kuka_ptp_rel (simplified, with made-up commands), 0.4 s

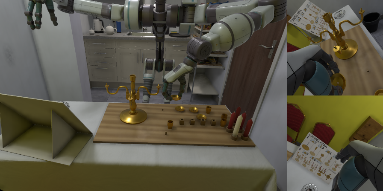R joints 32 97 14 114 89 -73 26, 604 -509 486, 0 0 -100, 100 0 0, 119, tips 21 -14 152, 30 130 154, 6 130 155. L joints 129 51 -120 114 96 -41 -10, 625 132 169, -7 13 -99, -36 92 15, 35, tips 22 -29 153, 34 -85 154, 9 -85 154. Torso joints 455. Base. Camera 1419 96 565, -88 -14 -46, -16 99 1

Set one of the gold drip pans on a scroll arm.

R: PTP_REL {A1 0.17, A2 -0.14, A3 -0.01, A4 0.07, A5 -0.08, A6 -0.17, A7 0.02}
L: PTP_REL {A1 2.88, A2 -9.15, A3 2.61, A4 -9.34, A5 2.50, A6 -3.53, A7 12.34}
L: GRIP(20.4)
